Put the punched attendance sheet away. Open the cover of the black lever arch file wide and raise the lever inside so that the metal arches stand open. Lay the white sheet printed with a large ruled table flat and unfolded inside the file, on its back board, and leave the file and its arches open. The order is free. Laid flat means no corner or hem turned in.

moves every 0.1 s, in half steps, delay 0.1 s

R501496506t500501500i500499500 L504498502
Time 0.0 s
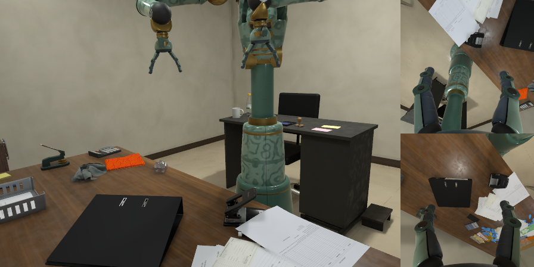C513 R471499485500600500600500492083t500451596i500549597e454433541 L543499455500600500400500508083t500550596i500451597e604445468

R500500498497504506500t500509500i500488500 L516496504500498500500
R504504482495508514500t500512500 L534492505500494500500
R510510461494514522500t500511499i500490499 L560488508500490500500
R512518439493520533500t500507501i500489501 L588482509500486500500
R516522421492524543500t500497500i500498500 L610478509500482500500
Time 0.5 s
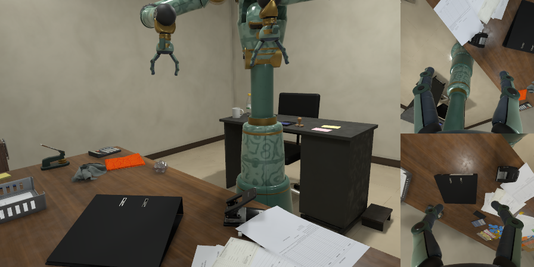C513 R471501478488599497598512483062t500463596i500536597e457447541 L552497456500600500400500502083t500550596i500451597e611445468

R516522413491528547500t500498500 L621478512500480500500
R514522413493530548500t500500499 L623476514500480500500
R512524413497528548500t500507500i500490499 L623476514500480500500
R510524415499526548500t500521499i500469494 L617476513500480500500
R510522421500526544500t500501500i500503500 L609478513500482500500
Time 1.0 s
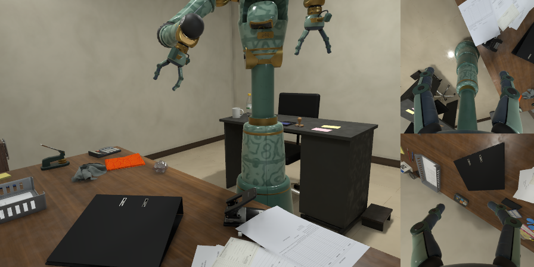C513 R474508454446584502576550459052t500466597i500529597e474469516 L585491459500600500401500483083t500550596i500451597e641440477

R508518435502522538500t500494499 L589482511500486500500
R506512456503514526500 L564488508500490500500
R502506476502508516500 L536492505500494500500
Rt500499500 L512496503
R496500502
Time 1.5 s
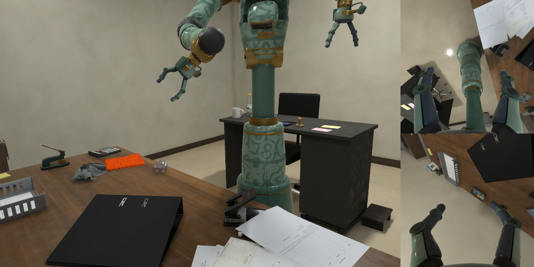C513 R476512440426566513553569451059t500465596i500535597e493469496 L603488460500600500404500473083t500550596i500451597e657436491

L498498504
R498500504
hold
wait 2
R499498508 L498498504
hold
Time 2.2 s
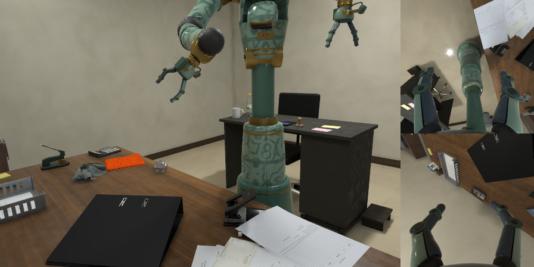C513 R476512440427567513554569451060t500465596i500535597e494469495 L603488460500600500404500473083t500550596i500451597e658436491

hold
L500498504
hold
hold
R500500504 L500502502
R500506504e504508496 L500506502e498510498
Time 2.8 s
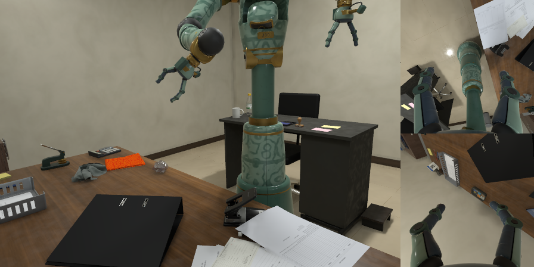C513 R476512441427567513554569451060t500465596i500535597e493469496 L603488460500600500404500474083t500550596i500451597e658436491

R500514504e504518496 L500514504e498522498
R500520504e504524496 L500520504e498530498
R500526502e506528497 L500526504e498536498
R500532502e506536497 L500532502e498544498
R500538504e504542496 L500540502e496550498
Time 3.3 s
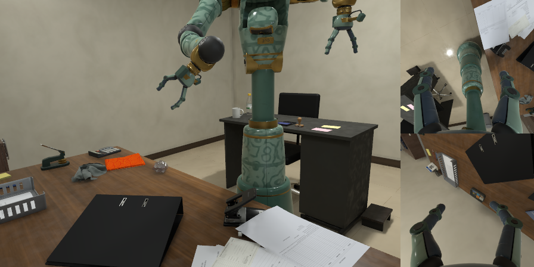C513 R476518441427567513554569451060t500465596i500535597e493474496 L603493461500600500404500474083t500550596i500451597e658442491

R500544504e506544497 L498546504e496552498
R500550504e511544495 L498550504e496554500
R500548504e509542495 L500546502e496550500
R500542504e507540495 L500542502e498548498
R500536504e502538496 L500536504e498544498
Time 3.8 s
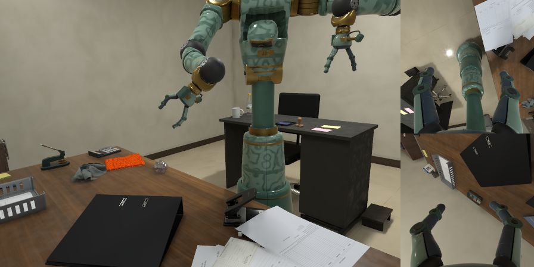C513 R476531441427567513554569451060t500465596i500535597e494487496 L603507460500600500404500474083t500550596i500451597e657456492

R500536502e502538496 L500536504e498542498
R498540502e504540496 L500542502e498546498
R500538504e504542496 L500540502e498546498
R500538504e504540496 L500538504e498546498
R500538504e504538496 L500538504e498544498
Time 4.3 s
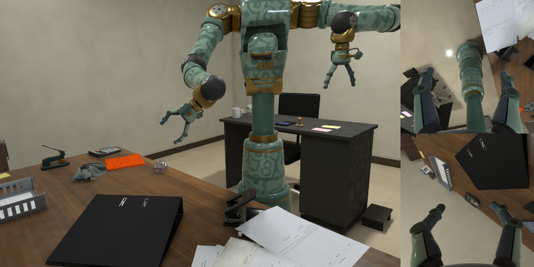C513 R476542441427567513554569451060t500465596i500535597e495498496 L603518460500600500404500474083t500550596i500451597e657468492

R500536502e504538496 L500538502e498542498
R500536502e502538496 L498536502e498542496
R500540504e502540496 L498538502e496546498
R500540504e504540496 L500540502e498546498
R500538504e504540496 L500538504e498542498
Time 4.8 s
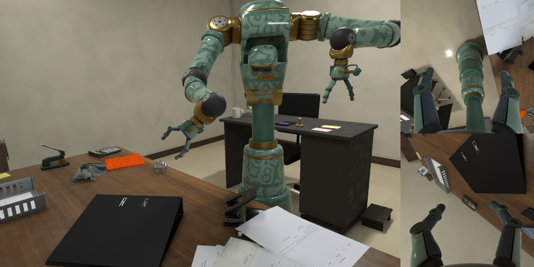C513 R476553441427567513554569451060t500465596i500535597e495509496 L603529460500600500404500473083t500550596i500451597e657480492

R500536502e502538496 L500538504e498542498
R500536502e502540496 L500538502e498544498
R498536502e502540496 L500536502e498544498
R500536504e502540496 L500536502e498542498
R500536504e502538496 L500536504e498542498
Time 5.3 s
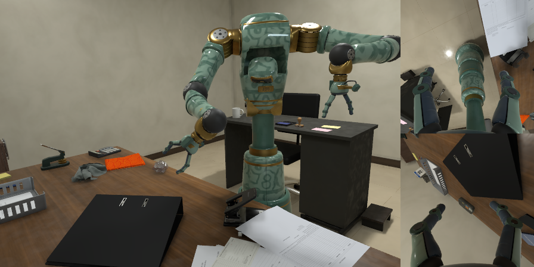C513 R476564441427567513554569451060t500465596i500535597e495521496 L603540460500600500404500474083t500550596i500451597e657492492

R500538504e502538496 L500536504e498542498
R500536502e502538496 L500536502e498542496
R500538502e502540496 L500540502e498544496
R500538502e502542496 L498540502e498544496
R500538504e502542496 L498538502e498546496
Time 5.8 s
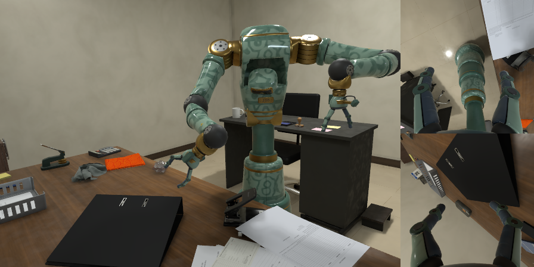C513 R476575441427567513554569451060t500465596i500535597e494532496 L603551461500600500404500474083t500550596i500451597e658503492

R500540504e502540496 L500538502e498546498
R500538504e502540496 L500538504e498542498
R500536502e500540496 L500536504e498542496
R498538502e500542496 L500538502e498546496
R500540502e502544496 L500540502e498548496
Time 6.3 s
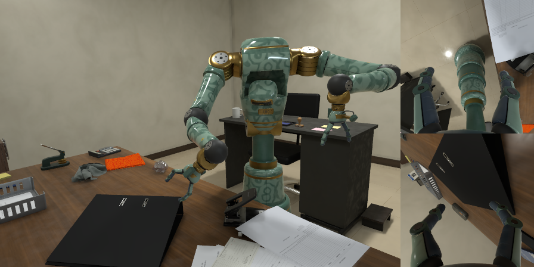C513 R476586441427567513554569451060t500465596i500535597e494544496 L603561461500600500404500474083t500550596i500451597e658515492

R500540504e502544496 L500540502e498546496
R500540504e500542496 L500540502e498546496
R500540502e500542496 L500540502e498546498
R500538502e502542496 L500540502e498546496
R500536502e502542496 L500536502e498546496
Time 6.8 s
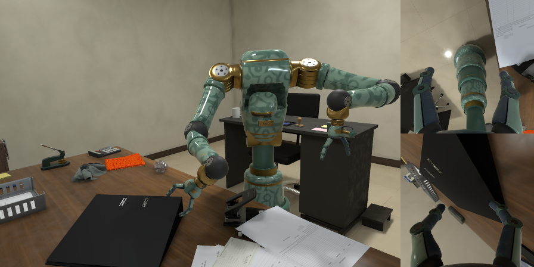C513 R476597441427567513554569451060t500465596i500535597e493556496 L603573461500600500404500474083t500550596i500451597e658528492

R500532502e498542498 L500532502e498544496
R500526502e496540498 L500526504e498542496
R500518504e498528498 L500520502e498532496
R500512504e502516498 L500512502e498522498
Re504506496 L500506504
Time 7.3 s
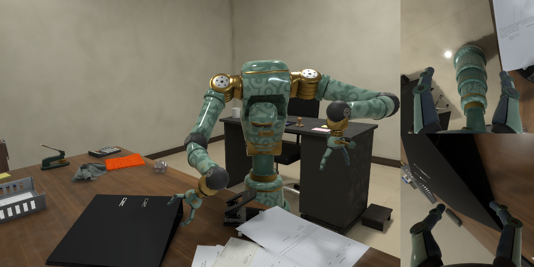C513 R476605441427567513554569451060t500465596i500535597e492567496 L603580460500600500404500473083t500550596i500451597e658539491

R500502502
hold
hold
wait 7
Re518514502
Re532524505
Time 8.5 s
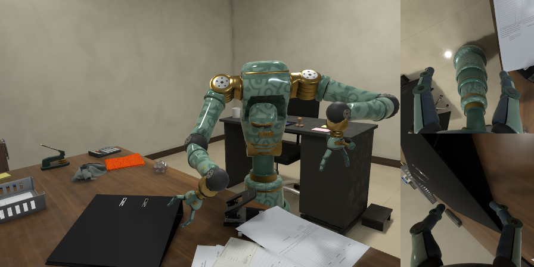C513 R476605441427567513554569451060t500465596i500535597e492567496 L603581461500600500404500474083t500550596i500451597e658540491

Re538524506
Re540522504
Re544520502
Re544516500
Re540512498
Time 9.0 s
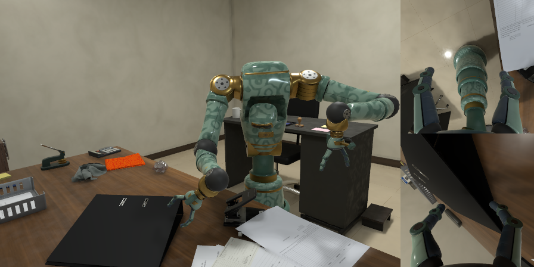C513 R476605441427567513554569451060t500465596i500535597e502574499 L603581461500600500404500474083t500550596i500451597e658540491

hold
hold
hold
R484512502498502500500
R467524505
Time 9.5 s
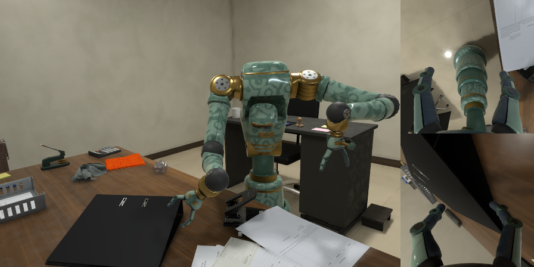C513 R476605441427567513554569451060t500465596i500535597e507576499 L603581461500600500404500474083t500550596i500451597e658540491

R459522508
R457516508
R463500508496504502500
R473482507490510501500
R487464509484518502500
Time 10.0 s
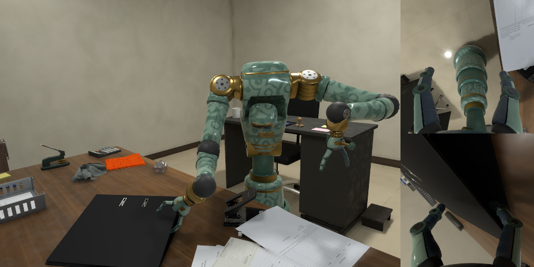C513 R466610442427567514552568449060t500465596i500535597e503575499 L603581461500600500404500474083t500550596i500451597e658540491

R499450510480524504500
R506444517477526506500i500497500
R509444527475528506500
R512448541475528506500i500496500e516516520
R515452552477528506500e530522523
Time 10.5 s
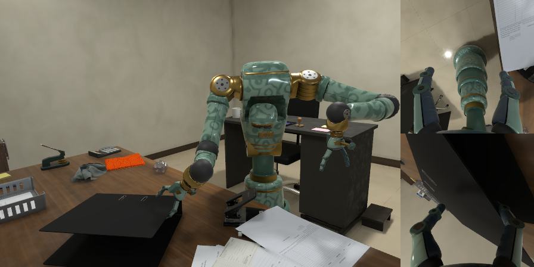C513 R466597446427567517536558427062t500465596i500537596e502576502 L603581461500600500404500474083t500550596i500451597e658540491

R515462552482524504500e534522521
R512472545483520504500i500497500e534518519
R510480539487516505500e533514515
R508484537490514503500i500497501e533512513
R510486541488516503500e537512514
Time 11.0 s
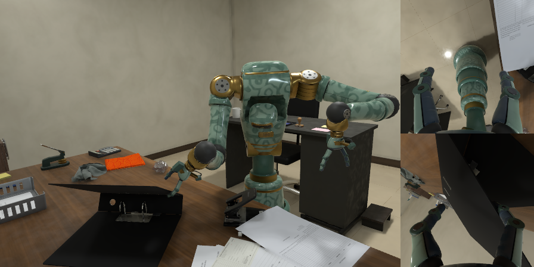C513 R470588458428566520517545412060t500465596i500535596e511582508 L603581461500600500404500474083t500550596i500451597e658540491

R512486545485518505500e541510516
R510488539487516505500e535508513
R509492531490514503500e529506511
R511496533488516503500i500499500e533504513
R510498539485518505500i500500499e541504516
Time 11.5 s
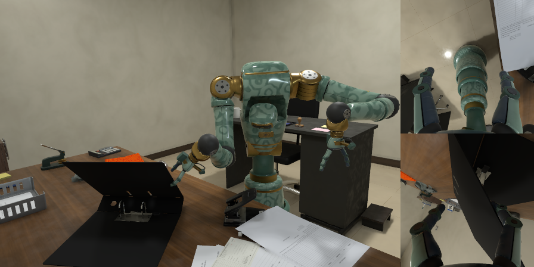C513 R473585468429566523502535406059t500465596i500534597e520585512 L603581461500600500404500474083t500550596i500451597e658540491

R508500537487514505500i500501500e539504516
R509502531491512505500e529502513
R507504533489514505500i500501500e523502516
R506504537487518505500e518504520
R507502535489516505500e506506521 L498498502
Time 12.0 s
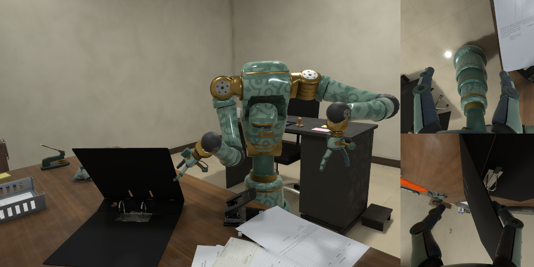C513 R475586477429566526487524404060t500465596i500536597e530586517 L603581461500600500404500474083t500550596i500451597e658540491

R503500528490512503500e496506522
R501502532490514503500e490506525
R502502536487516505500e487508531
R501504534489516505500e495506528
R499506530489514505500e502502522
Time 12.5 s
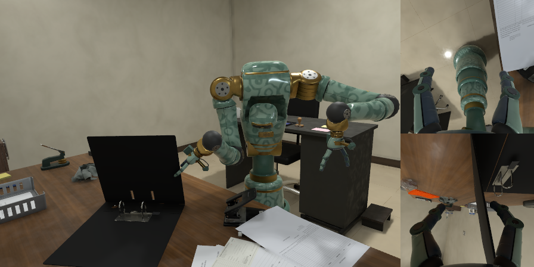C513 R477586486431566529472513405060t500465596i500535597e529588525 L603581461500600500404500474083t500550596i500451597e658540491

R501510532489514505500e501504528
R500514536489516507500e503504532
R500516536487516507500e507502531
R501516534487514505500e503500532
R499518532489514505500e503500532
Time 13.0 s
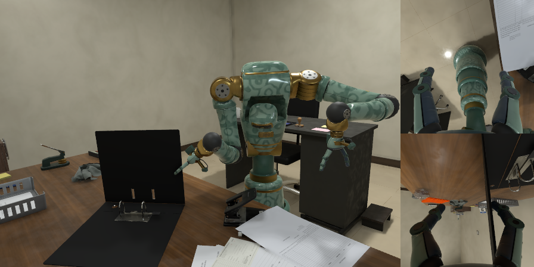C513 R477589495431565532459501409061t500465596i500536597e530588533 L603581461500600500404500474083t500550596i500451597e658540491

R499520534489516505500e501498534
R501524534487516507500e504498537
R501524534487516507500e504496539
R499522530487516507500e503496532
R499522526489514507500e499496528
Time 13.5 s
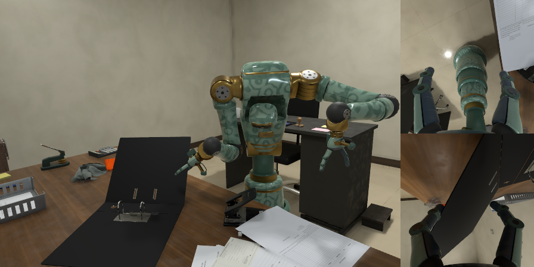C513 R478595504432565535446489417061t500463596i500536597e531588544 L603581461500600500404500474083t500550596i500451597e658540491

R499528526487516507500e503496528
R499532530485518509500e503494530
R499528526485518507500e499496526
R498524518487514507500t500502500e496496520
R496524516487514507500e492496517
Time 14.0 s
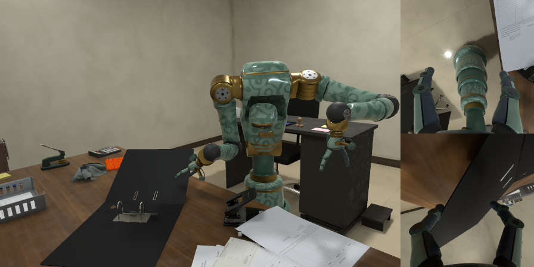C513 R478603511434565537435474429062t500463596i500536597e531586552 L603581461500600500404500474083t500550596i500451597e658540491

R498526518485518509500t500503501e490496519
R498530520483522510500e492496515
R498532518481524512500e499496512
R500528516481524512500t500503500e501498508
R505524513481522510500t500503500e505498507
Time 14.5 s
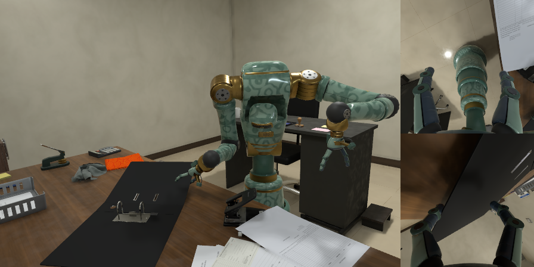C513 R478611516434564540427458446061t500464597i500536597e530585557 L603581461500600500404500474083t500550596i500451597e658540491

R522514504487514507500t500503500e506498505
R537502496496504504500e501498506
R535484487501492506500e499498506
R526466480505482511500t500499500e501498506
R512454475507474515500t500498500e504498502
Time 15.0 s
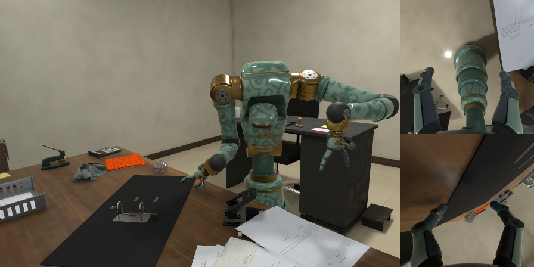C513 R484613516433563539426448456058t500467597i500536597e531584559 L603581461500600500404500474083t500550596i500451597e658540491

R501448474506470517500e506498503
R496448476506470517500e500498504
R496452480507474515500e500498504
R497464486505480511500e500500502
R497478492503488506500
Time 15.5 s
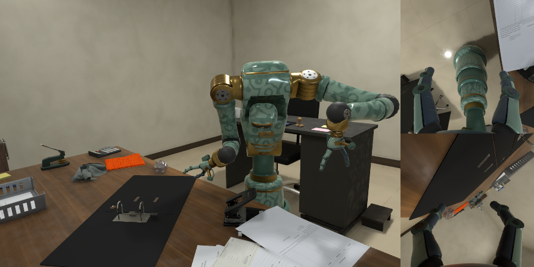C513 R485599508416550523448442437060t500465597i500536597e531584560 L603581461500600500404500474083t500550596i500451597e658540491

R496490496502494504500
hold
hold
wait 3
R498500500
hold
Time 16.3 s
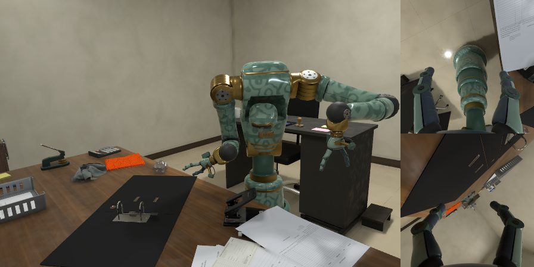C513 R485597507413546519454442433060t500465597i500536597e531584561 L603581461500600500404500474083t500550596i500451597e658540491

R498500502
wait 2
Rt500506500i500507500
Rt500519500i500517499
Rt500528499i500517498
Rt500532491i500512497
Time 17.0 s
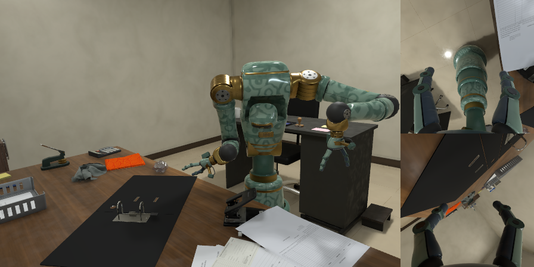C513 R485597506413546519454442433060t500472597i500543597e531584560 L603581461500600500404500474083t500550596i500451597e658540491

Rt500530485
hold
hold
hold
hold
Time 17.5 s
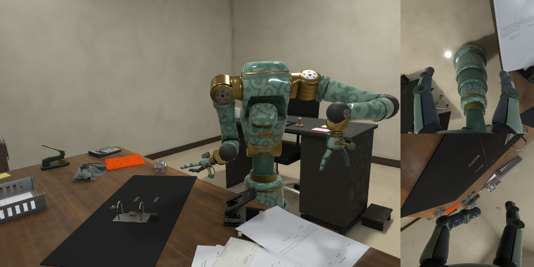C513 R485597506413546519454442433033t500511583i500555594e531584560 L603581461500600500404500474083t500550596i500451597e658540491

R487492489501494488500
R473484471504488476500
R458482454505482466500e480518442
R447486443506476460500t500501499e477520421
R440492436504470456500
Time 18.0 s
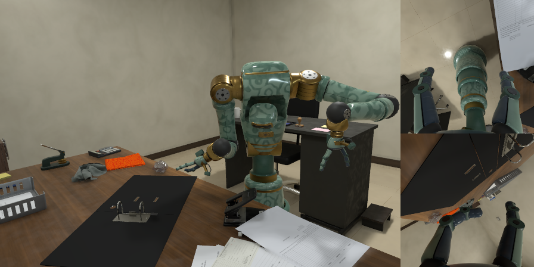C513 R479594500420559514451451428032t500512582i500555594e528587553 L603581461500600500404500474083t500550596i500451597e658540491

R438498432504466456500
R438500432502464458500
R438504434500462458500
R442516436496462459500
R447532443494460463500t500499501
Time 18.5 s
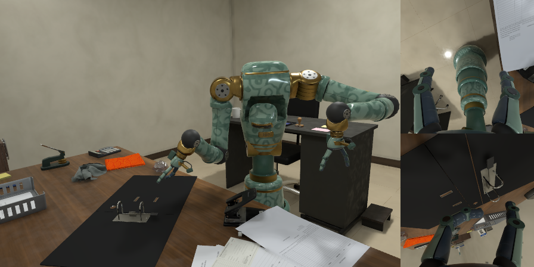C513 R463595481449586495462472412031t500513581i500555594e512588531 L603581461500600500404500474083t500550596i500451597e658540491

R463552462491462467500e455488488
R482568482491468471500e473494509
R492562495494482483500
R498544500t500501498
R502524500
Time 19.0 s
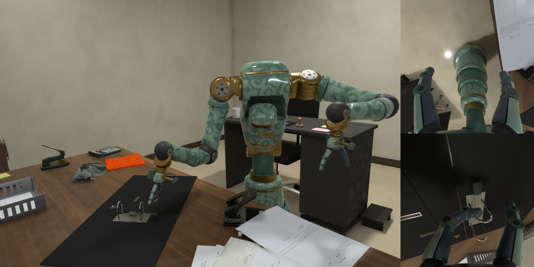C513 R455609472478595478482474405032t500512582i500555594e503586528 L603581461500600500404500474083t500550596i500451597e658540491

hold
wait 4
R502498502
hold
Rt500499501
hold
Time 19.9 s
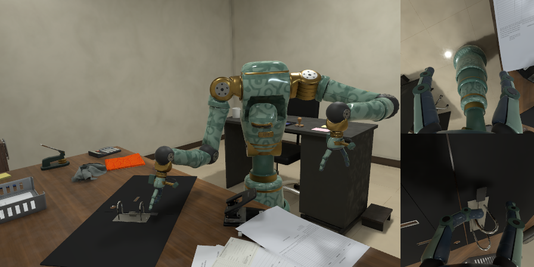C513 R456612472478595478482474405031t500513581i500555594e504586528 L603581461500600500404500474083t500550596i500451597e658540491

hold
R500514500t500500501
R500532498
R500540498t500501499
R498540498
R497530492
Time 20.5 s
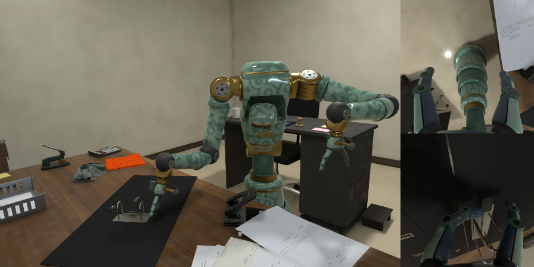C513 R456619471478595478482474405031t500513581i500555594e505586529 L603581461500600500404500474083t500550596i500451597e658540491

R497520486t500500499
R496510482
R496502480502500500500t500499496
R497498486510500497500t500497497
R499496494518500496500t500495498
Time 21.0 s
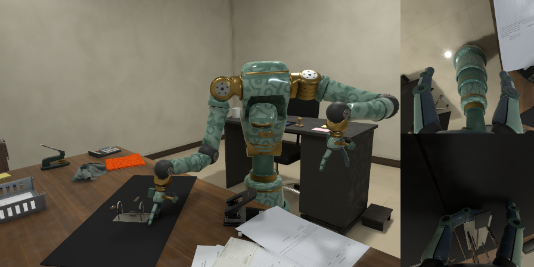C513 R455623467478596480482476405031t500513578i500555594e504586525 L603581461500600500404500474083t500550596i500451597e658540491

R498490498527500495500t500496497
R498484500533500493500t500499495
R498480500535500493500t500504491i500498501
R498480500535500493500t500508488i500497502
R498482500535500493500t500509486i500496503
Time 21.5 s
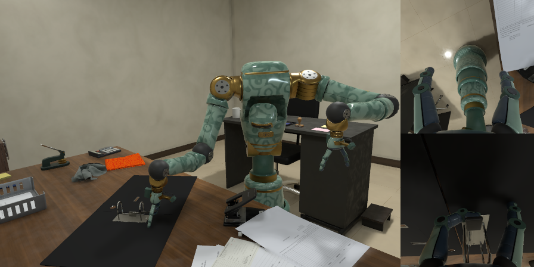C513 R454619466484598507481504402035t500510572i500556593e498581516 L603581461500600500404500474083t500550596i500451597e658540491

R498482500535500493500t500506488i500495503
R498482500535500495500t500501493i500493503
R498482500533500495500
R494476501527500495500t500493518i500499500
R488468503520500496500t500484527i500501499
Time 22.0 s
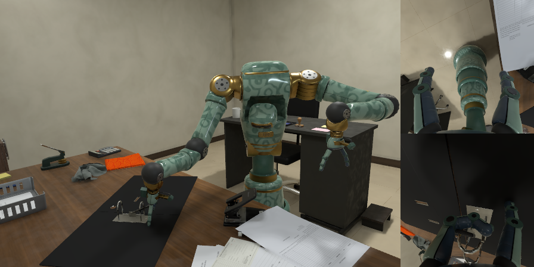C513 R454614466489592537482535408026t500516560i500552596e492574505 L603581461500600500404500474083t500550596i500451597e658540491

R482464504512500497500t500478527
R477464508t500475518
R477466508t500497505
R477472506t500516491e491488491
R479478506t500520489e497488488
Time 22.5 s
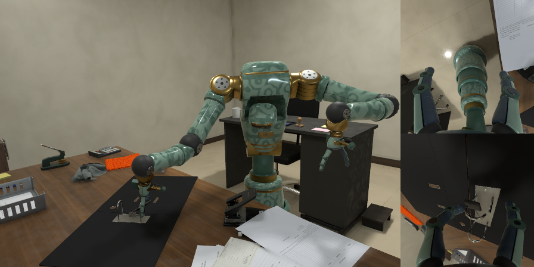C513 R448606467490589544483542411049t500495591i500555594e487568501 L603581461500600500404500474083t500550596i500451597e658540491

R483482506t500512493e497488490
R491490505t500505498e497492494
R500496502e505498492
R516498498e534508477
R537498494e557514471
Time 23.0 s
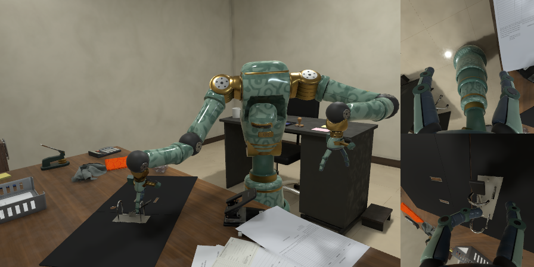C513 R445603468490589544483542411032t500512582i500555594e487567500 L603581461500600500404500474083t500550596i500451597e658540491

R551494493e569514469
R553486493e574506467
R543464494t500500498e570490459
R530444499e561476456
R520448502e542474464
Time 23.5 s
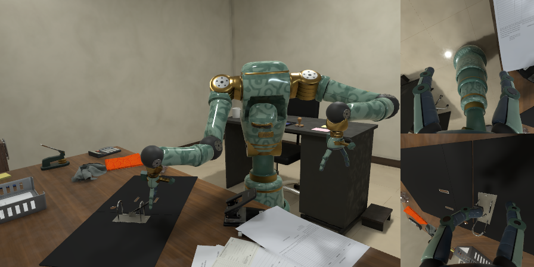C513 R458597465491589544483542411032t500512581i500555594e505569491 L603581461500600500404500474083t500550596i500451597e658540491

R512462501e524480476
R504480500e509488487
R500492502
hold
hold
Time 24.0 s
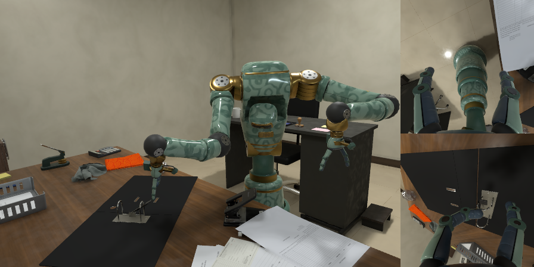C513 R460591465490589544483542411032t500512580i500555594e512565485 L603581461500600500404500474083t500550596i500451597e658540491

R500520502494500501500t500500501e510500499
R500540502486500503500e520502498
R500552502482500504500t500500501e526504499
R500560502480502504500t500500501e524508504
R494560503480502504500
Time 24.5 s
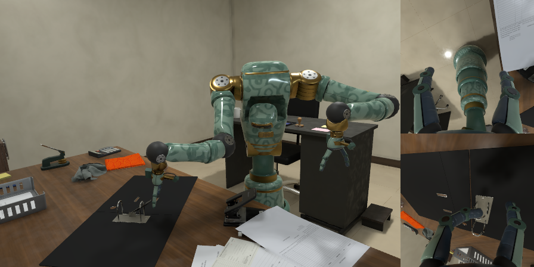C513 R460600465488593534482532407032t500512582i500555594e516566485 L603581461500600500404500474083t500550596i500451597e658540491

R485554505482500504500t500500499
R473538507488500503500
R465518509
R467498509t500500499
R471486507
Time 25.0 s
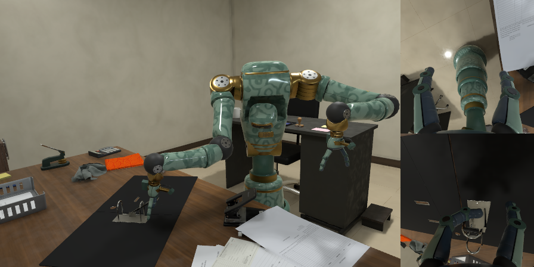C513 R454610466486596524481521404032t500512581i500555594e514568488 L603581461500600500404500474083t500550596i500451597e658540491

R477480506
R481478506t500501495
R481478506t500500495
R482482504t500499495
R483484504t500498495
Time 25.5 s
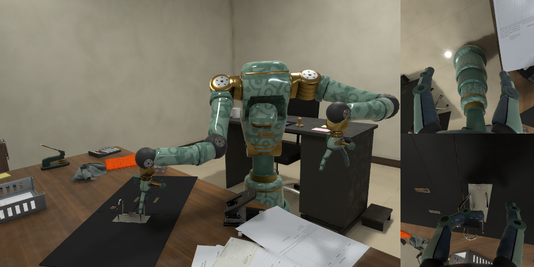C513 R448605467486596524481521404032t500513576i500555594e509567488 L603581461500600500404500474083t500550596i500451597e658540491

R485486505t500499494
R492492503
R498496502t500502499
Rt500503502
Rt500504502
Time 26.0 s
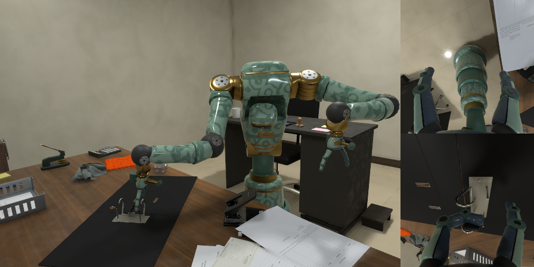C513 R445603467486596524481521404032t500512572i500555594e506566487 L603581461500600500404500474083t500550596i500451597e658540491

R502500502
R518504498t500500499
R539506494t500497497
R555494489496500500500t500498502
R562478486494500499500t500499504
